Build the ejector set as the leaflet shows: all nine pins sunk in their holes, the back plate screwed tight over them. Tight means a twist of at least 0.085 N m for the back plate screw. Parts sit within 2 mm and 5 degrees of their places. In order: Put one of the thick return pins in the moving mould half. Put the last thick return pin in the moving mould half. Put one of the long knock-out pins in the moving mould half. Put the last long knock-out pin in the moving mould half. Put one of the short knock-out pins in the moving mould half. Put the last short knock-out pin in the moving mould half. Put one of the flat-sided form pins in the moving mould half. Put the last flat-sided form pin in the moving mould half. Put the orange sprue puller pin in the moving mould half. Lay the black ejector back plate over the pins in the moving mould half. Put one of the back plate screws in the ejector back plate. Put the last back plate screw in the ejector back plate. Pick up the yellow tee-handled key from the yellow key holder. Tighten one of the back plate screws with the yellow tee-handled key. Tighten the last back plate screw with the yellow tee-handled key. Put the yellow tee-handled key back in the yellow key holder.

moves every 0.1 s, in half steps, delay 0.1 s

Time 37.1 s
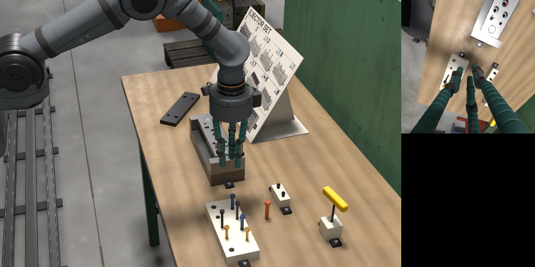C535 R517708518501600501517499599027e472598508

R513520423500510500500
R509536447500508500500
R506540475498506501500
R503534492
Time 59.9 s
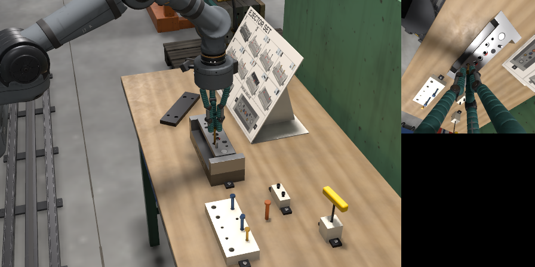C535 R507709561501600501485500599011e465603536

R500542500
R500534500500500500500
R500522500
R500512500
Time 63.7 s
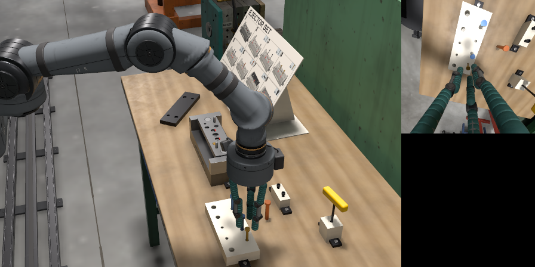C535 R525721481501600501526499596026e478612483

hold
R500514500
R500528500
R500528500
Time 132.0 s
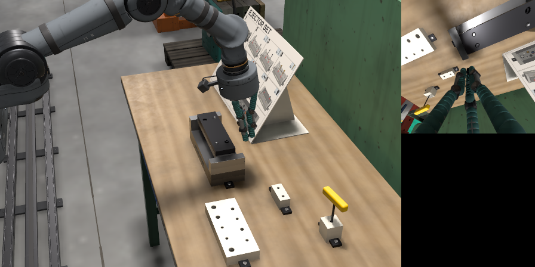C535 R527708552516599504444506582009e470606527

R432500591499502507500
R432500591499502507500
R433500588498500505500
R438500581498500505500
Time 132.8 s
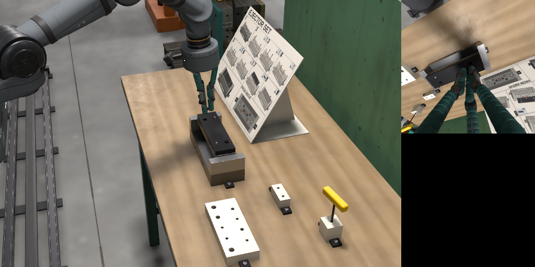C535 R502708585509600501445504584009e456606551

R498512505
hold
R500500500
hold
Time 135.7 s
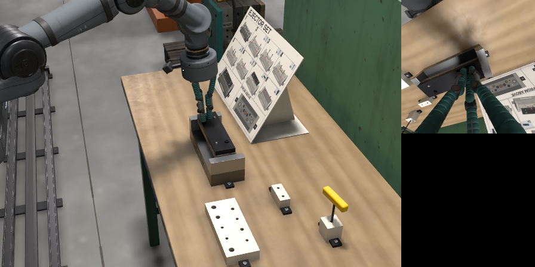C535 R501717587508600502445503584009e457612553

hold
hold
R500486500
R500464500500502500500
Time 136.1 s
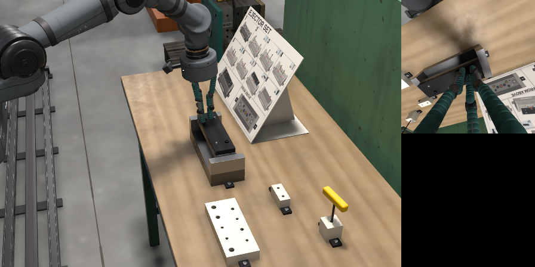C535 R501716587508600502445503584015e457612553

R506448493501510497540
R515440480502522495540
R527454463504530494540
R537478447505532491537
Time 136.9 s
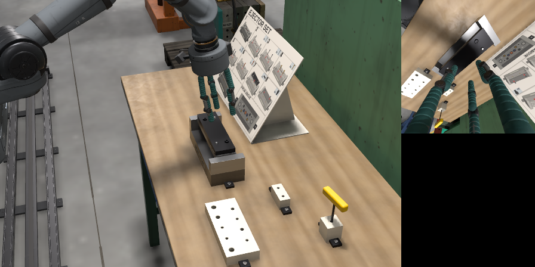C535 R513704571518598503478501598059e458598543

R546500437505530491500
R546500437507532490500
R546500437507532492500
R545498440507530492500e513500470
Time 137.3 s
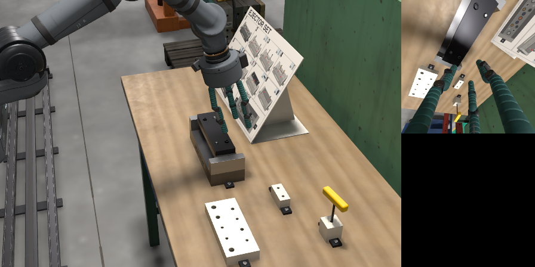C535 R522704558524597502500498600058e462597535

R544500438509530491500e513502470
R545500440509530491500
R546500437509532491500
R548500436509532491500
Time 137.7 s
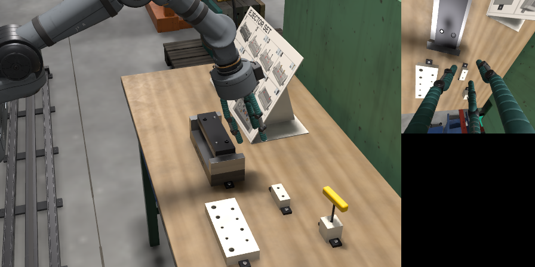C535 R532704544530595503523490597058e465598527

R547500434511530490500
R544500438511528490500
R545500435511530490500
R547498439511530490500
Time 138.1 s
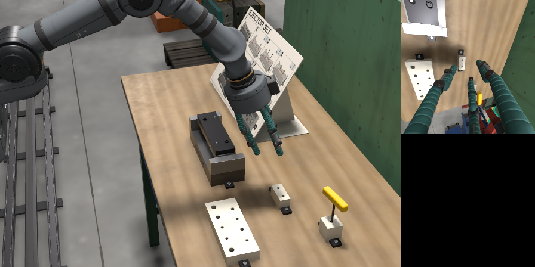C535 R543704529537593503546479586058e469600518

R548498436513530490500
R546500437514530491500
R546500437514530491500
R546500437514528491500
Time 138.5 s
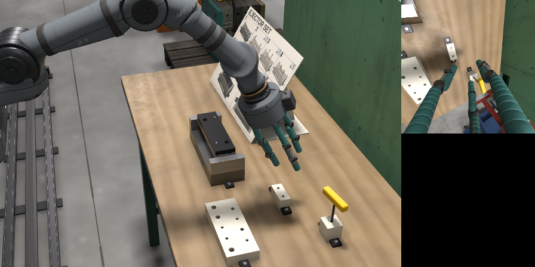C535 R552703516543590502561469573058e473603509

R548500436515528491500
R546500437515528491500
R545500440515528491500
R544502442515526491500
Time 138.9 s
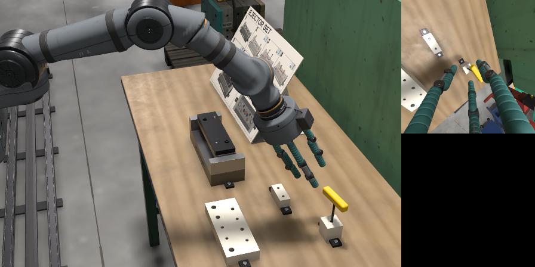C535 R564703500550587502574456551058e476609500

R534512454512522492500
R521524473508514494500
R510522489505506496500
R504512498501502497500
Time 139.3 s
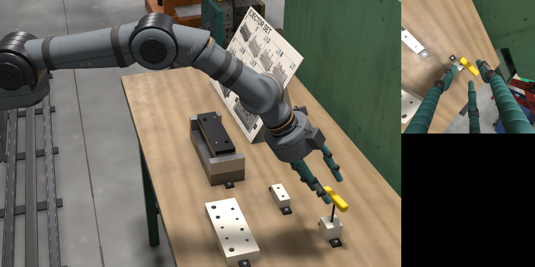C535 R570707492554584502578449536058e478616493

hold
hold
hold
R500502500
hold
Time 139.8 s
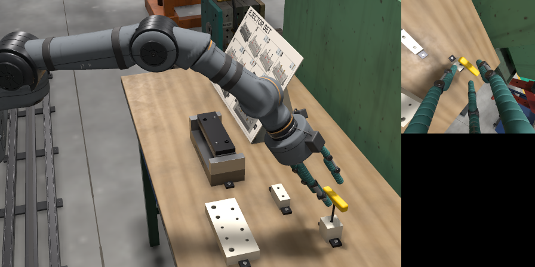C535 R570708491554584502578449536058e479617493

R504508498
R509520496499500503500
R515530493
R520534495
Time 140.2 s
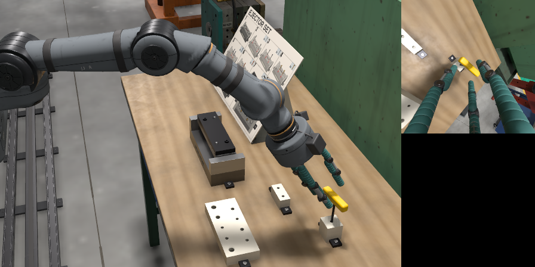C535 R571710491553584502578450536058e479620492

R520532500
R516522501
R509512500504506498488
R503506501509514500500
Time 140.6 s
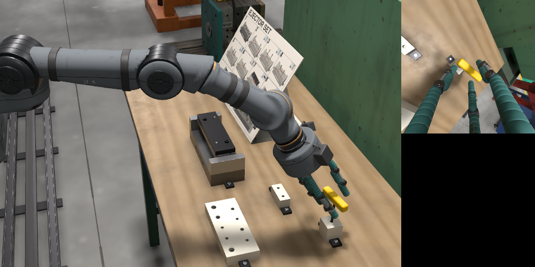C535 R574716491553585502579450536058e481632491

R502502504513522500500
R501500502518530501500
R501500502520532500500
R500500500517528499500
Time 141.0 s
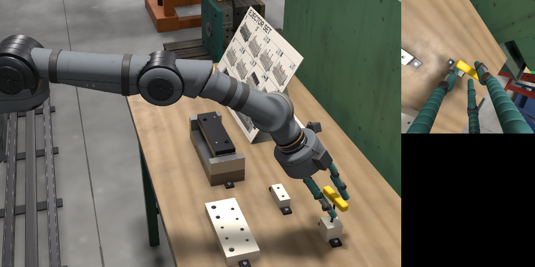C535 R575717491553585502583448522046e480635491

R501500502511518499460
R501500502504508500460
R500500500500502500460
R498502501500500500460
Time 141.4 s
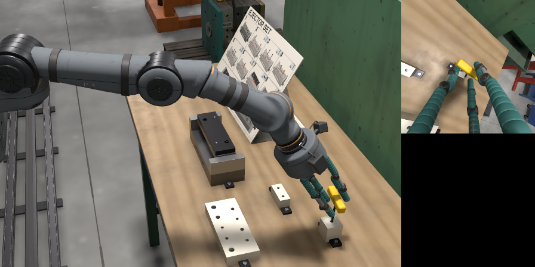C535 R575717491553585502585447501040e480636492

R500502500
hold
hold
hold
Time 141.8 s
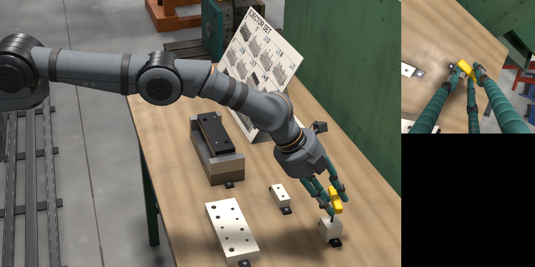C535 R575717491553585502585447501037e480636492

R500498500
R500490500499500503500
R500480500
R500470500501500502500
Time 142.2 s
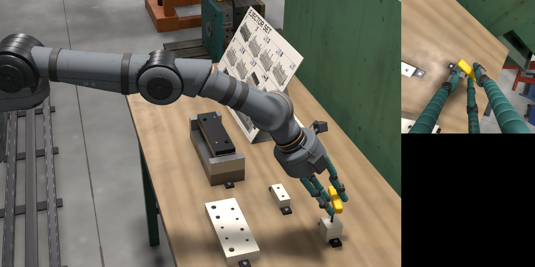C535 R575716491553585501585447501036e480635492

R499470498501500502500
R500474500
R497484499500500504500
R493490499
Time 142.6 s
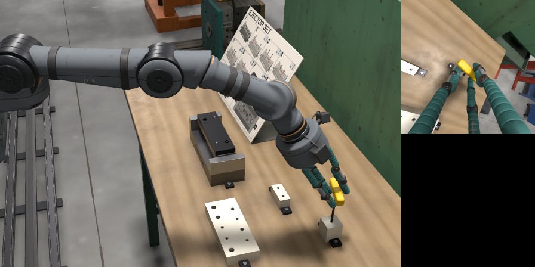C535 R575710491552586502586448501036e480631492

R488494499501500506500
R480494500500498509500
R476496500499500512500
R478496501501500511500
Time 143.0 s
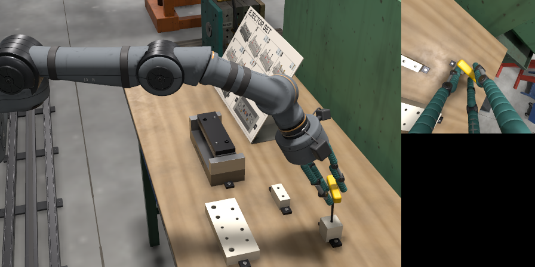C535 R572709491547588502588453502035e481629491

R476496500500500509500
R467494500500500509500
R467492500501500506500
R472492502
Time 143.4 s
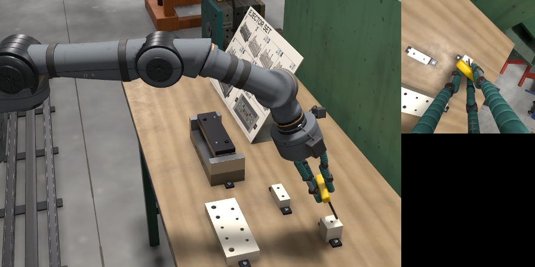C535 R567708491540591502591459502027e480624492

R481488502
R486488504
R490492502
hold
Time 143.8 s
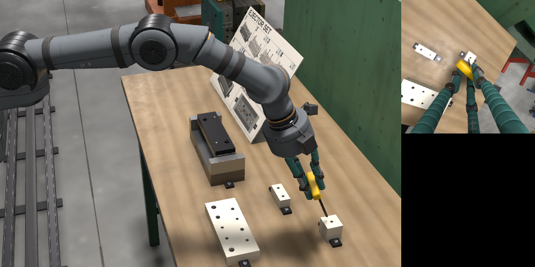C535 R561706491539592502592461501027e478616493

R497500499
hold
hold
R500474500490478502500
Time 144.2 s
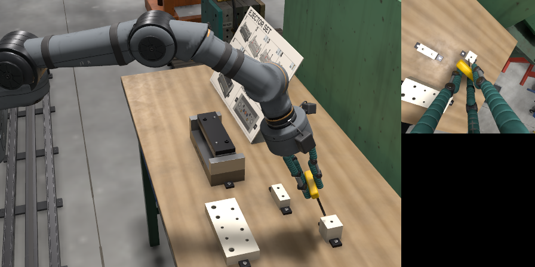C535 R561705492538592502592462501027e478615493

R497450503481454502500
R490432516474432505500
R479432532470418507500
R468446550468412508500
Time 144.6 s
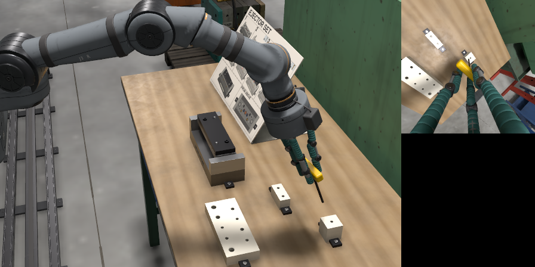C535 R559694494536593502584467543027e477609493

R458468566468412508500
R453486575471412509500
R452496577471408509500
R453500575473408508500
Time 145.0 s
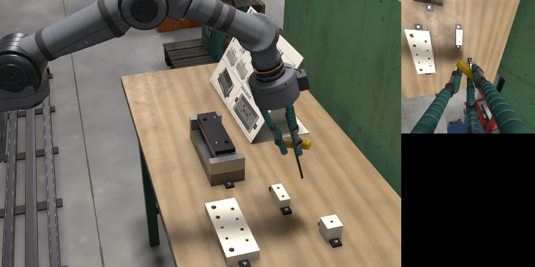C535 R550688508530595501538487592027e473599500

R452500577476408509500
R452500577477408508500
R453500575477410508500
R451500575480408509500
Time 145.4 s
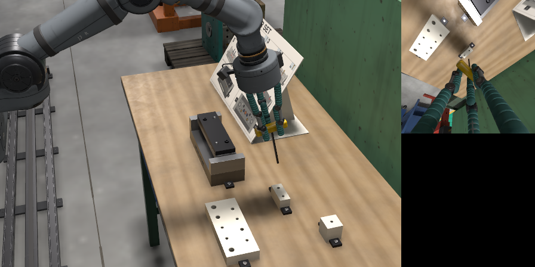C535 R540688525524597501469507595027e470594509

R453500575482408508500
R453500575482406508500
R453500575484408508500
R452500577485406507500
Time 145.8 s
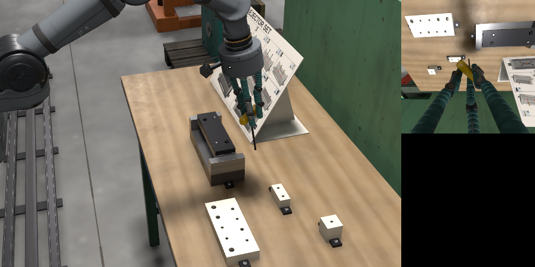C535 R530688540519598501420515558027e467593518

R454500576486406509500
R453500575486408509500
R455502574488408508500
R454502576491406509500
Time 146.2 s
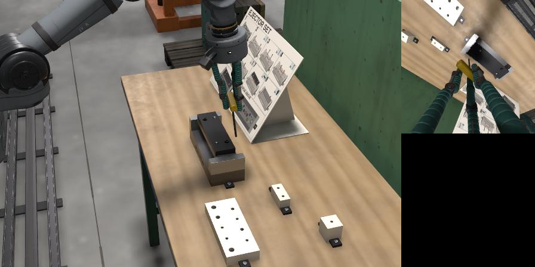C535 R519688558512599501403512481027e463595528

R454500576493406508500
R455500574494406507500
R455500574495406509500
R457500568497412508500
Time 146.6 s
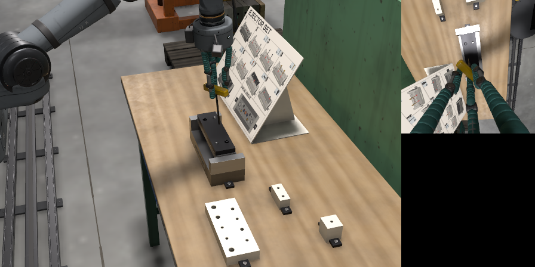C535 R510688573506600501433505426027e460599538

R461500562498422505500
R471504547500440504500
R481510531500460504500
R493510514501480502500
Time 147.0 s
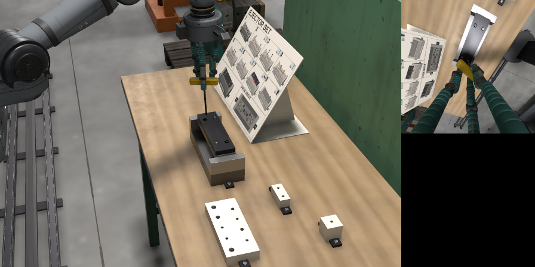C535 R500689587501600501488501401027e457604547

hold
hold
hold
hold
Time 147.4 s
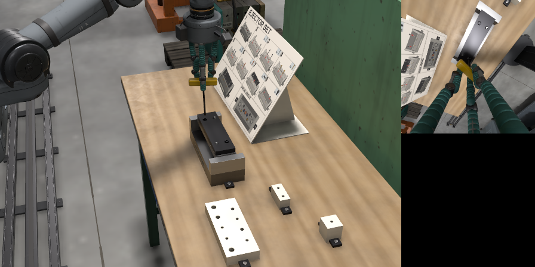C535 R500690588500600501493501400027e457606549

hold
R500508500
R498514501
R498512501
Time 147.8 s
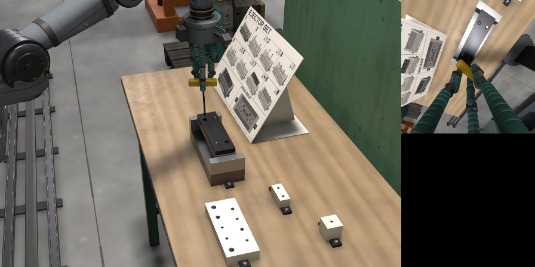C535 R500691588500600501493501400027e457606549

R500508500
R499508498
R499508498
hold
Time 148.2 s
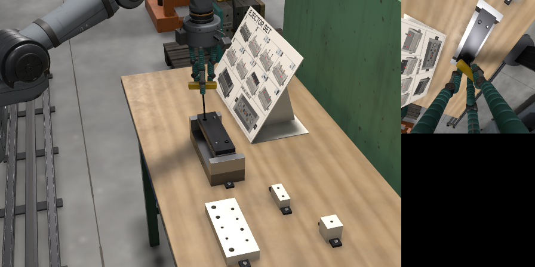C535 R500693588501600501493501400027e457607549

hold
hold
R501502502498504501500
R503502501500528500500
R503502501500558500500
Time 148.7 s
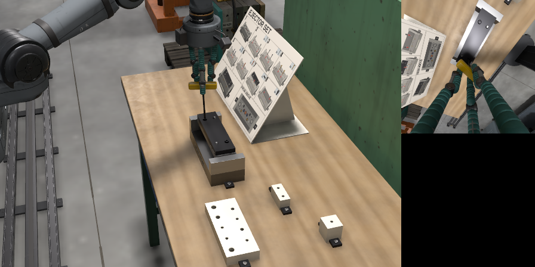C535 R500693588501600501492501400027e457608549

R504502500500586500500
R506500499500604500500
R506500499500612500500
R505500497500614500500
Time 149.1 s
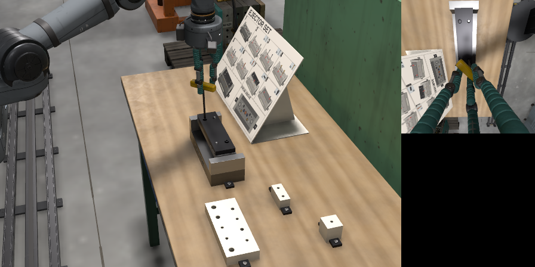C535 R501693588501600501445501416027e457608550

R505500496500612500500
R504500494500612500500
R502502495500612500500
R500502496500616500500
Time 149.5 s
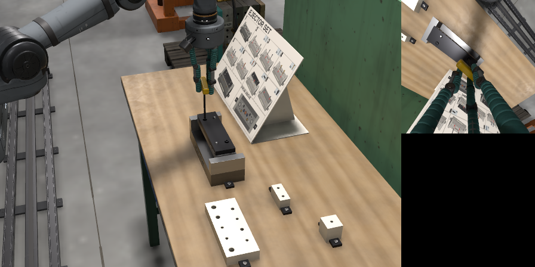C535 R502693588500600501400500498027e458608550

R499502494500616500500
R497502495500612500500
R497502495500614500500
R496500495500614500500
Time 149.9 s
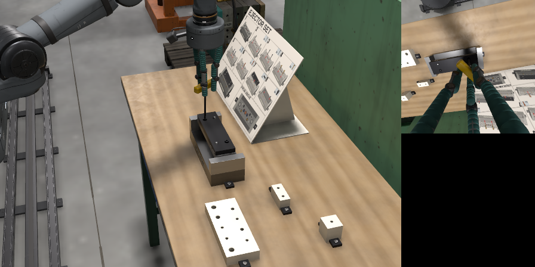C535 R502693586501600501434500575027e457606550

R495500498500612500500
R495500498500614500500
R493500499500616500500
R494500501500612500500
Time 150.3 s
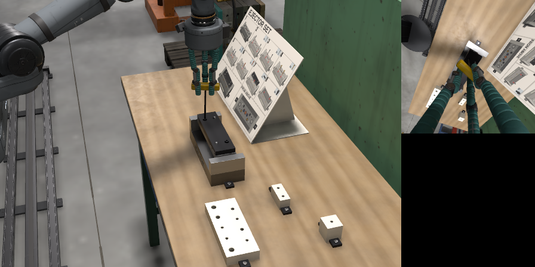C535 R501693585501600501505499600027e455603551

R495500503500614500500
R495500503500616500500
R495500504500614500500
R495500504500614500500
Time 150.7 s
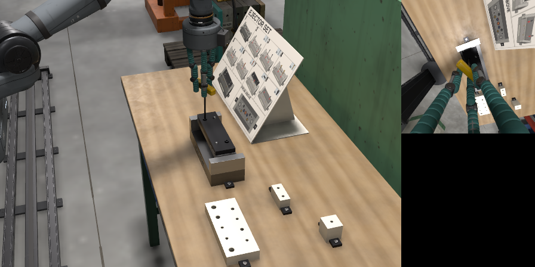C535 R500693586501600500585499552027e453603552

R496500506500614500500
R498500505500610500500
R498500505500594500500
R500500504500572500500
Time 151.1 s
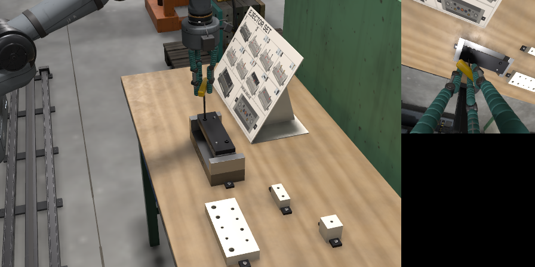C535 R499693587501600500595500469027e452604554

R499494503500540500500
R500488500502508499500
R499484498502474499500
R498486496500442500500
